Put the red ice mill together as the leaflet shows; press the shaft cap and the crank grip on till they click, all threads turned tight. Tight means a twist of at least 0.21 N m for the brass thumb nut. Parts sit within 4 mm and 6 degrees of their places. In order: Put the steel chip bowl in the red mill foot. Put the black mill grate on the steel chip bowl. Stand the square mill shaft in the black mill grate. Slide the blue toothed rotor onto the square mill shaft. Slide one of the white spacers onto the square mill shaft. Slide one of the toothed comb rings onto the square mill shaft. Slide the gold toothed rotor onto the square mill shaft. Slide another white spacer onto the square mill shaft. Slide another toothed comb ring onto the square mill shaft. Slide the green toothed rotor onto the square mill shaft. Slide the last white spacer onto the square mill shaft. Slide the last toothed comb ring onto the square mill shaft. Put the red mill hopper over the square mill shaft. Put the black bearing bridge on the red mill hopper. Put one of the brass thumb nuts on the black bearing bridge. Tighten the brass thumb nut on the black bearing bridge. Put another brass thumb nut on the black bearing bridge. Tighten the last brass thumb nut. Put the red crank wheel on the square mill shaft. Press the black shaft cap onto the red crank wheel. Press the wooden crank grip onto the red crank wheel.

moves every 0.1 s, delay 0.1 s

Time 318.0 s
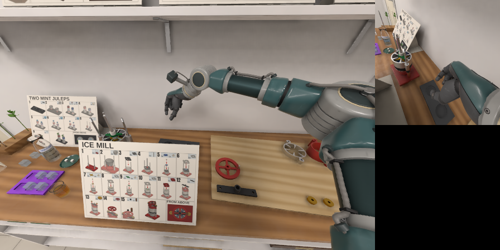C538 R476571365467593483446496584016t515525624i515569625m507544574r490540566l479539560e570531302 E503537

hold
R499489499
R503479500500502500500
R515477503500507500500
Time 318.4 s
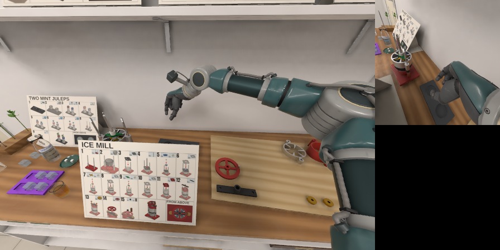C538 R476570365467593483446496584016t515525624i515569625m507544574r490540566l479539560e570530302 E503537

R529485506500513500500
R540497509500517500500e522490484
R543508510500519500500e523493483
R544515511499520500500e522496484
